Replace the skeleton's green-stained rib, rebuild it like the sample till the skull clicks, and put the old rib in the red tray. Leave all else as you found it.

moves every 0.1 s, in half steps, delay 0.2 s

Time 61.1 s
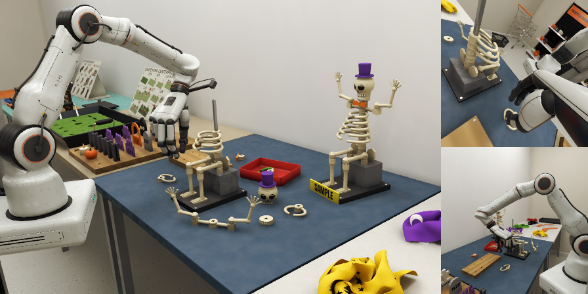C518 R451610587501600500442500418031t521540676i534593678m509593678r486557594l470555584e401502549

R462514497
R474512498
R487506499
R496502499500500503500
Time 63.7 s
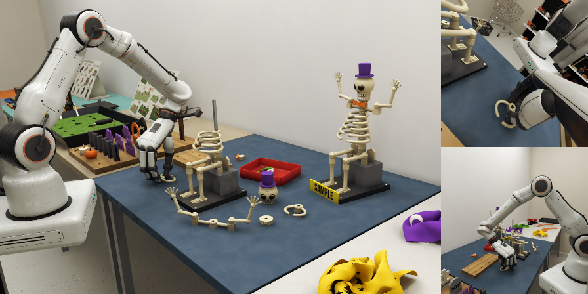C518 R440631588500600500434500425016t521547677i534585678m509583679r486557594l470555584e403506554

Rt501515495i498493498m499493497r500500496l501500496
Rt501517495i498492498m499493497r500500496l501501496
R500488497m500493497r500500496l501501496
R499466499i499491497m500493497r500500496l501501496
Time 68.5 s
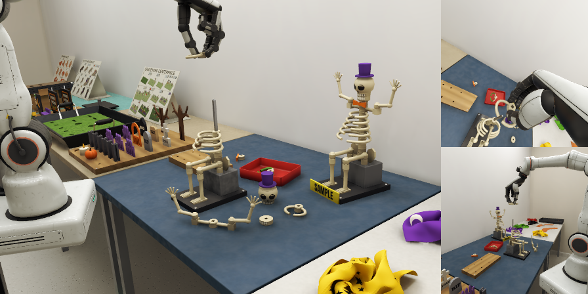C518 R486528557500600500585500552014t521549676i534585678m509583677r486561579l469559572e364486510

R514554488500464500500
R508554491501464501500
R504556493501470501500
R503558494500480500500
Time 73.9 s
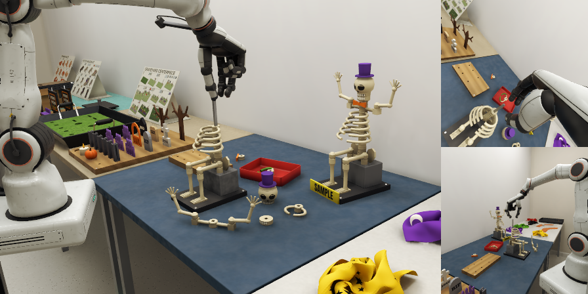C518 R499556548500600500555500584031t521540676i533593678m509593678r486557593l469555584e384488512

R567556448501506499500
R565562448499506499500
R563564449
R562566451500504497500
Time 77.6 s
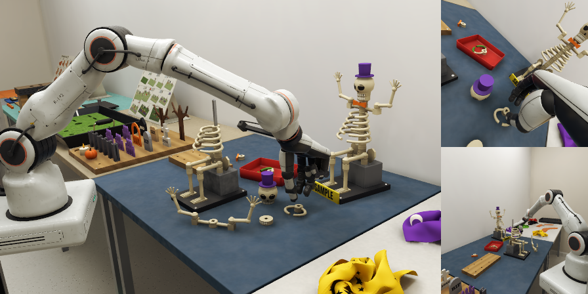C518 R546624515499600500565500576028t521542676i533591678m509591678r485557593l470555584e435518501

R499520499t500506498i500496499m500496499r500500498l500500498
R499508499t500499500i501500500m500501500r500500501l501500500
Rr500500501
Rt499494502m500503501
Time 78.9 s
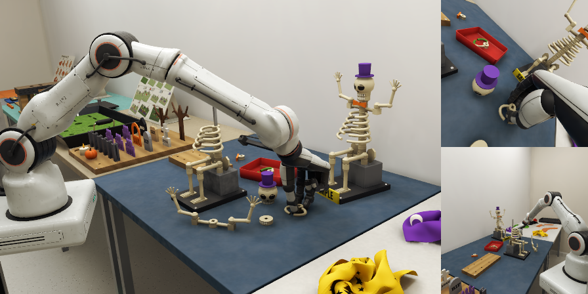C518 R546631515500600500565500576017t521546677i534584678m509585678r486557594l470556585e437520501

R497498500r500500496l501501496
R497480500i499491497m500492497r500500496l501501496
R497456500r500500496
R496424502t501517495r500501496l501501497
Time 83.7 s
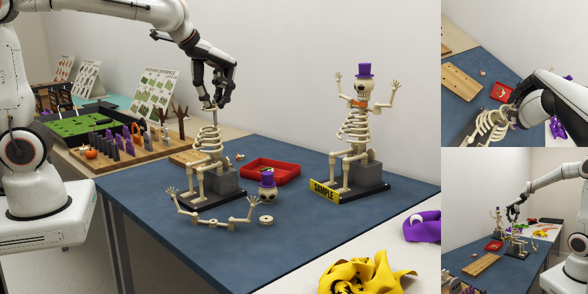C518 R491567554501600500579499562014t521548676i534583678m509584678r485560580l469560572e367486511

R499534499
R499524499
hold
R497502500
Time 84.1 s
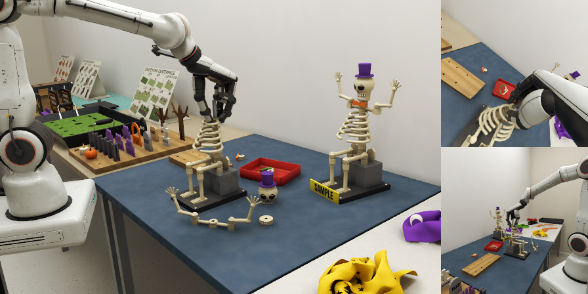C518 R491575554501600500579499562014t521548676i534583678m509584678r485560580l469560572e369486511

hold
hold
R499500499500500503500t501508498i499496499m500496499
R499498499t499500500i500499500m500499500
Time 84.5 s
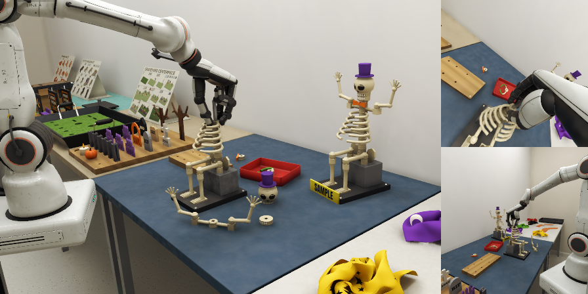C518 R491576554501600500579499561014t521548676i534583678m509584678r485560580l469560572e368486511

Rt500499500i500501500m500501500
R500500500t500499500i500502500m500502500
Rt500499500i500503500m500503500
R501494501t500498500i500503500m500503500
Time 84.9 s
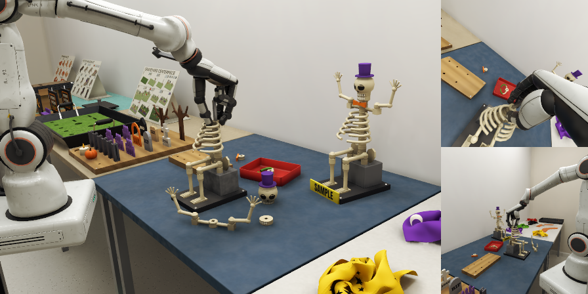C518 R491576554500600500579500561018t521546677i534585678m509585678r485560580l469560572e369486512

R500476500t500496500i500503500m500504500
R500456500
R499438499i500502500r500499502l500499502
R499428499t501500500r501496504l499500504
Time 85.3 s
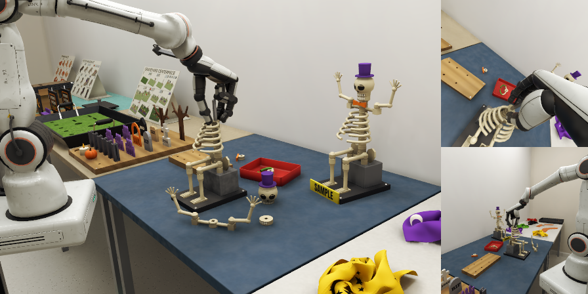C518 R491571554500600500579499562025t521542677i534588678m509589678r485560580l469560572e368486511

R500426492499500501500i499501500r501498508l500498505
R499434480499498501500t500501500l501497508
R495454452500492500500r500500505
R491480421500488500500r499500503l501500504
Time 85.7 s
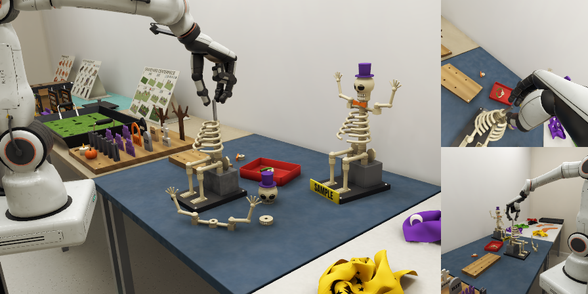C518 R491555552500600500578500562026t522542677i534589678m509590678r486557587l469557578e366486511

R491508401500484503500r499500503l501500502
R489530400500484503500r500500503l501500502
R492548403500484503500r500500503
R489558408500482503500r500500503l501499501
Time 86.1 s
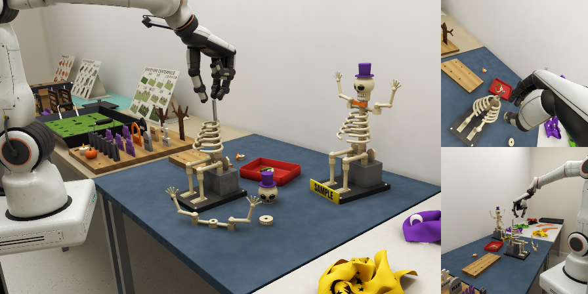C518 R489556533501600500571499570026t521543677i533590678m509590678r486557591l469556583e365486511

R491568415499482501500l500499501
R491574421499484501500
R492582427497484503500
R492588435497484503500
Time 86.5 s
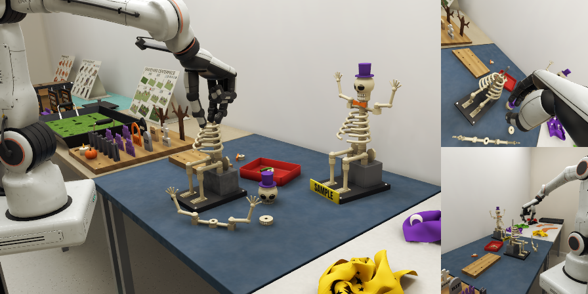C518 R487570514501600501561499579026t521543677i533590678m509590678r486557594l469555584e372486510

R492592447499484501500
R494596456499484501500l501500500
R496600466499484501500
R496600477497484500500
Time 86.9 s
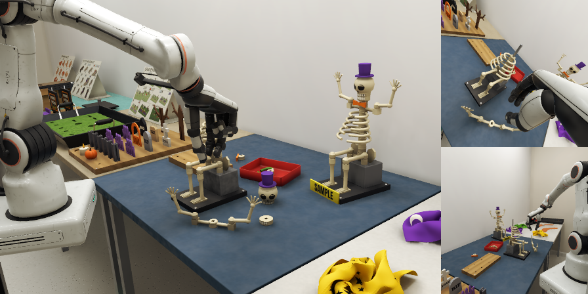C518 R486590502500600501551499586026t521543677i533590678m509590678r486557594l469555585e384488505

R497586489499490499500
R497570497
R497544500
R497526500
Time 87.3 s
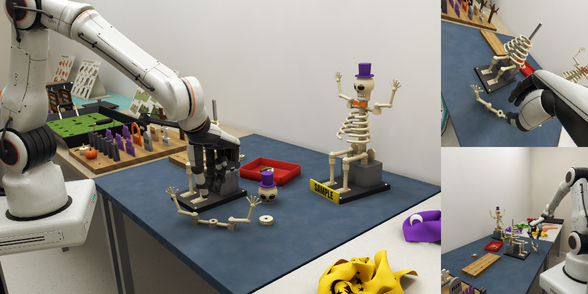C518 R486611499499600500544500590026t521543677i533590678m509590678r486557594l470555585e395491500

R497510500
hold
hold
R500498500
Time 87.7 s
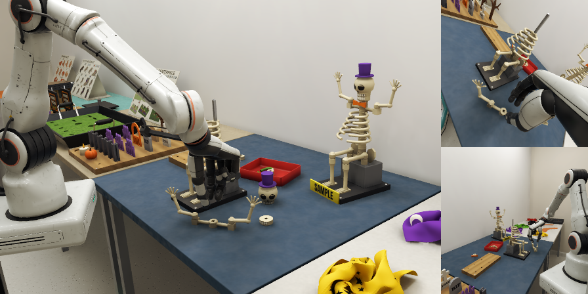C518 R486614499500600500544500590026t521543677i533590678m509590678r486557594l470555585e397492499

R500502500t500498500i500503500m500502500
R500514503500496500500t500496500i500505500m500504500
R502530507500494500500t500496500
R502544507500494500500
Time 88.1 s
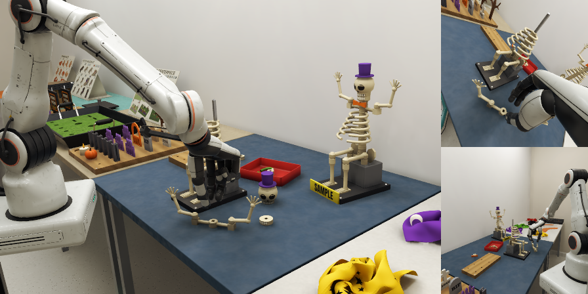C518 R486615499500600500543500590029t521541677i533592678m509592678r486557594l470555585e398492499

R502552507500494500500
R500550503
R500542500
R499532499
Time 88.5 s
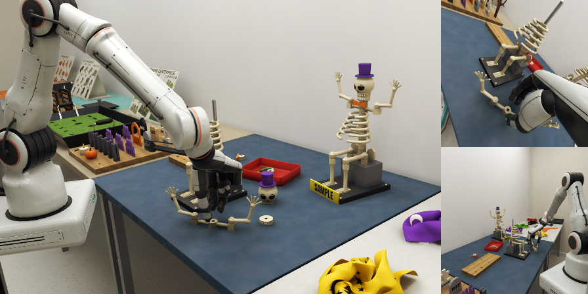C518 R487626500499600500539500592034t521539677i533594678m509594678r486557594l470555585e405496497

R497522500
R497508500
Rm500501500
hold
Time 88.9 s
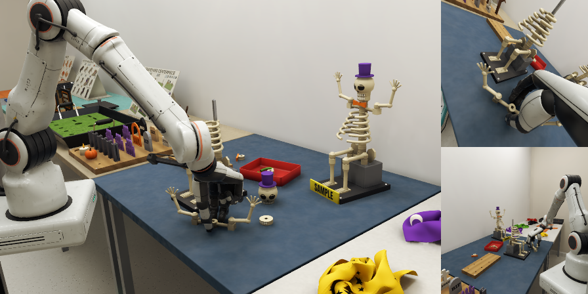C518 R487631500500600500540500592034t521539677i533594678m509594678r486557594l470555585e408497496

Rm500501500
Rt500503500i500497500m500497500
Rt500509500i500491500m500491500
Rt500512500i500488500m500488500
Rt500509500m500493500
Rt501508498i499496499m500497499r500500499l500500499
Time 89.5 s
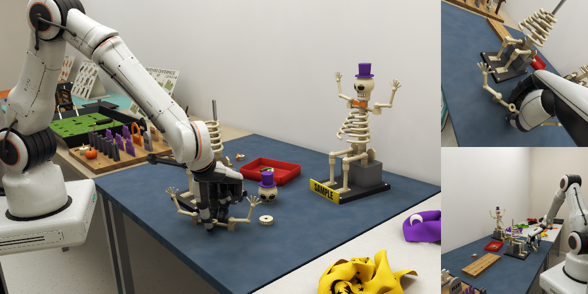C518 R487631500500600500540500592020t521545677i534587678m509586678r486557594l470555585e408497496

Rt502515495i499494497m500495497r500500496l501500496
R497500500t502520493i498492497m499492496
R497482500i499491497r500500496l501501496
R499456501i498489497m499491496r500500496l501501496
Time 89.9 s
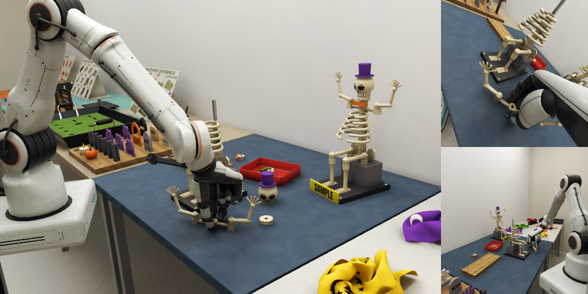C518 R487631500500600500540500592014t522550676i534586678m509584677r486557590l470555581e407497496

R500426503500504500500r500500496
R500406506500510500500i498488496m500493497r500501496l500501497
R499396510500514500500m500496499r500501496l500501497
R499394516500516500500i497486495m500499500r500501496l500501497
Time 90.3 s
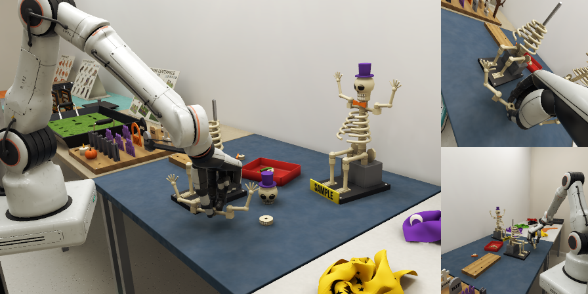C518 R487614501500600500544500590011t520551675i534587679m508579675r486557585l470557577e399493499

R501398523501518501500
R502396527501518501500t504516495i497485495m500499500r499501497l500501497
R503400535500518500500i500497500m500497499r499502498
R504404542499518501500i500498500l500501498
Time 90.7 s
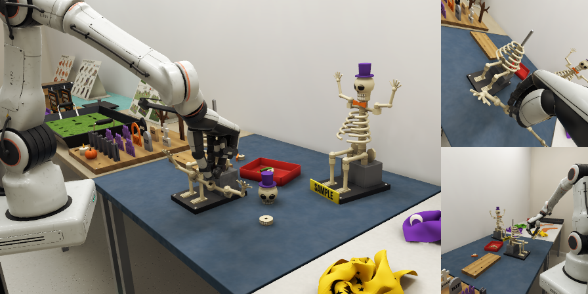C518 R487593505500600500555499584000t522563672i532577675m508578675r486558582l470558574e384488506

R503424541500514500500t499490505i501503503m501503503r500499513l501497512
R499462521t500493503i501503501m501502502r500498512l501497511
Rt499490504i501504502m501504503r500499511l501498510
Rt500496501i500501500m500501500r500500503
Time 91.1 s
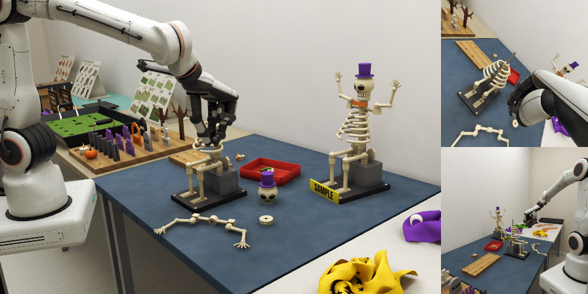C518 R487578513501600499563500578001t522557675i533579678m509579677r486557590l470555582e374486509

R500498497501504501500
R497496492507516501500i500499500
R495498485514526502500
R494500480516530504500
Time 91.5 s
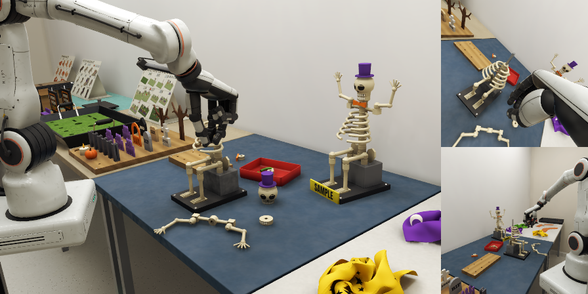C518 R487578512500600502567499575006t521553676i533580678m509580677r486557593l470555585e373486509

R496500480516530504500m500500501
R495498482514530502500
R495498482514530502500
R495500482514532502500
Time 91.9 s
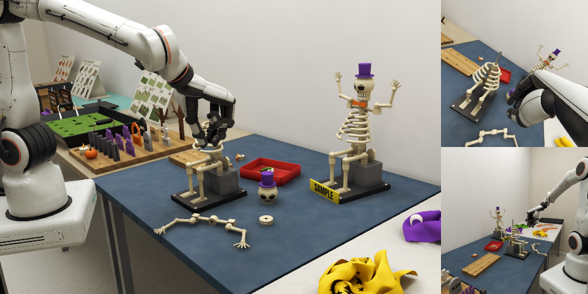C518 R486577508499599516584492554006t521553676i534580678m509580678r486557593l470555585e370486510

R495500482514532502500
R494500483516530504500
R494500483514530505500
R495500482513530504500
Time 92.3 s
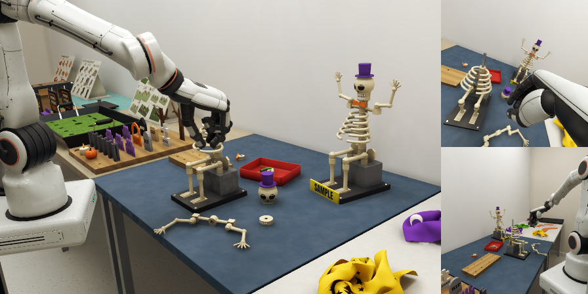C518 R486577505502596527593489534006t521553676i534580678m509580678r486557593l470555585e367486511

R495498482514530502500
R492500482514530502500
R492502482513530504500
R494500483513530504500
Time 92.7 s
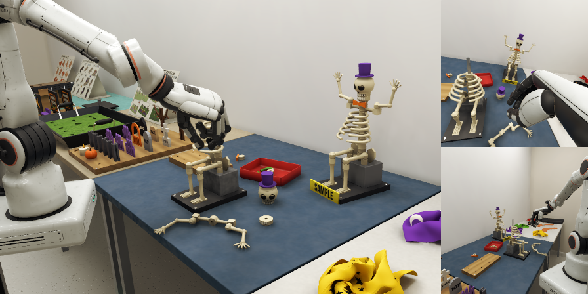C518 R485577501507592539599489507006t521553676i534580678m509580678r486557593l470555585e363486513

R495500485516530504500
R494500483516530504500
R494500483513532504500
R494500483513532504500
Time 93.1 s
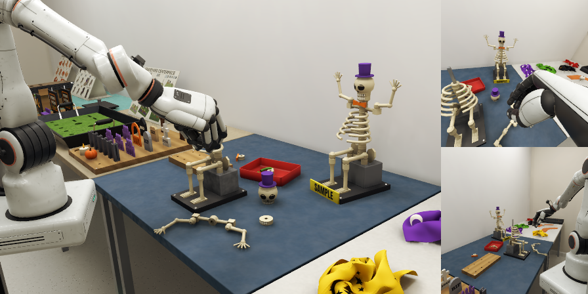C518 R484577498515587547598493482006t521553676i534580678m509580678r486557593l470555585e359486516

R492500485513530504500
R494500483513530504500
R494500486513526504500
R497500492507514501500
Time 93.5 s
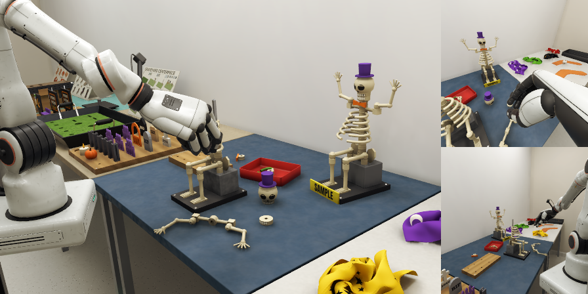C518 R483577495523582552592498462006t521553676i534580678m509580678r486557593l470555585e354487519

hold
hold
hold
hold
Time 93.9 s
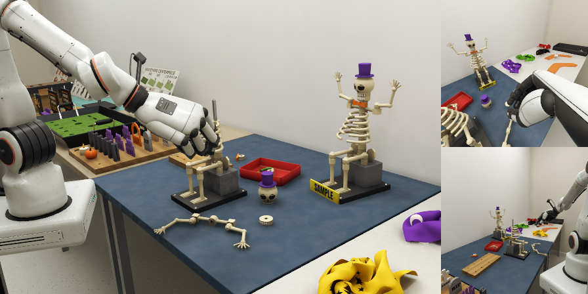C518 R483577494526581553590500456006t521553676i534580678m509580678r486557593l470555585e353487519

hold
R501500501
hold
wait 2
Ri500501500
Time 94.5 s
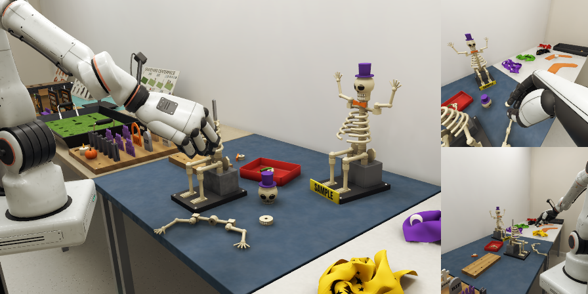C518 R483577494526581553590500456006t521553676i534580678m509580678r486557593l470555585e353487519

Rt499490503i500514504m499494494
Rt499467505i500536505m498480473
Rt500451502i493552501m499478447
Rt501450498i488542498m500489441
Rt501463495i489534493m502502456
Rt500478495
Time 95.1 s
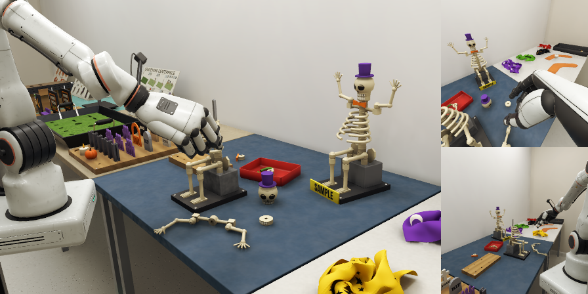C518 R483577494526581553590500456054t521515681i530624682m507557637r486557593l470555585e353487519

Rm501502494
hold
hold
Rt500499500
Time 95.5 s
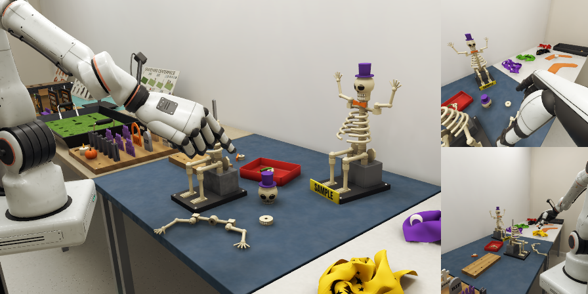C518 R483577494526581553590500456097t521486675i522645677m509562606r486557593l470555585e353487519

R499502499
R499508499e500510500
R500520500e499522501
R500532500e499534501
R500542500e500540500
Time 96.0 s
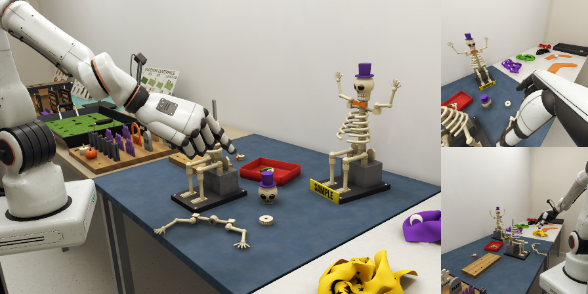C518 R483579494526581553590500456098t521484675i522646677m509562606r486557593l470555585e353490519

R500550500e503542497
R499552501e503542497
R500546500e501540499
R500538500e500540500
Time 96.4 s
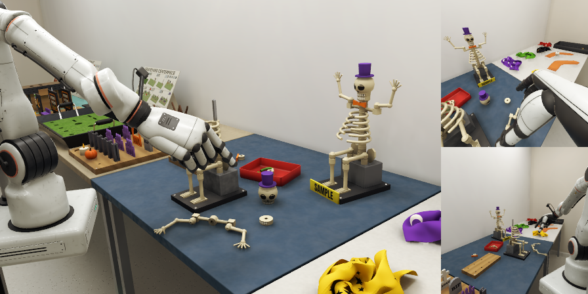C518 R483589494526581553590500456098t521484675i522646677m509562606r486557593l470555585e354499519

R500538500e499540501
R500536500e499542501
R500538500e499542501
R499542499e500542500
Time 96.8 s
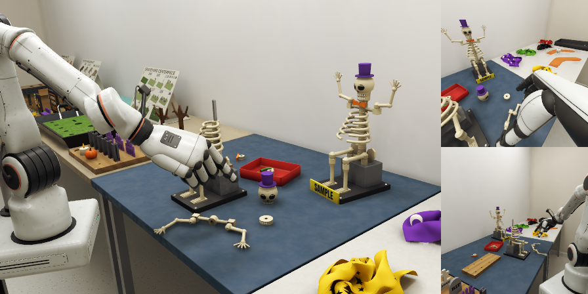C518 R483599494526581553590500456098t521484675i522646677m509562606r486557593l470555585e354508519

R499542499e500540500
R500538500e499540501
R500538500e499540501
R500538500e499540501
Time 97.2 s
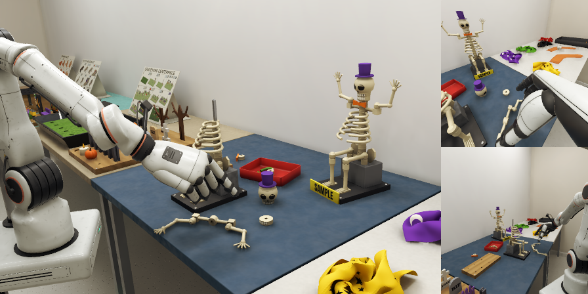C518 R483608494526581553590500456098t521484675i522646677m509562606r486557593l470555585e354517519

R500540500e500540500
R500538500e499540501
R499530501e494542503
R500518500e493532505
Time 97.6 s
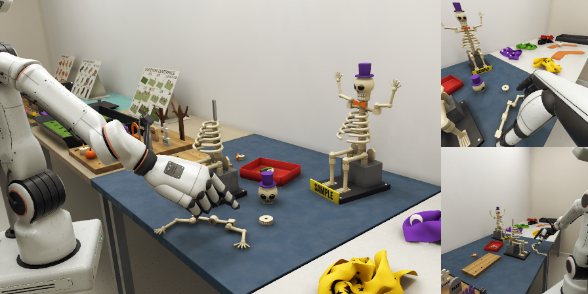C518 R483616494526581553590500456098t521484675i522646677m509562606r486557593l470555585e354526519

hold
hold
hold
hold
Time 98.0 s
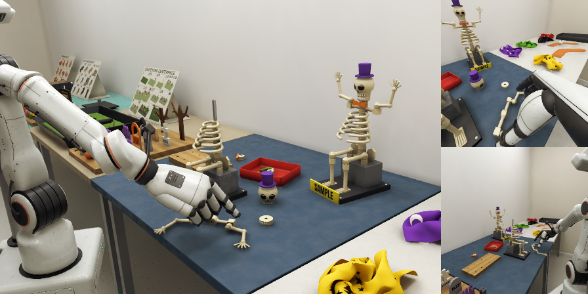C518 R483619494526581553590500456098t521484675i522646677m509562606r486557593l470555585e353530519

hold
hold
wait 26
R499508504
R500516508500498500500
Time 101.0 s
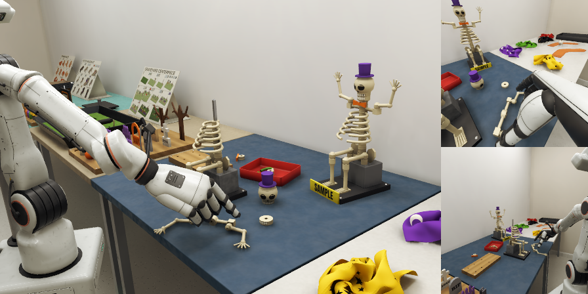C518 R483620494526581553590500456098t521484675i522646677m509562606r486557593l470555585e353530519

R502518510500496500500
R503520511501496501500
R506528517
R509536522500500500500
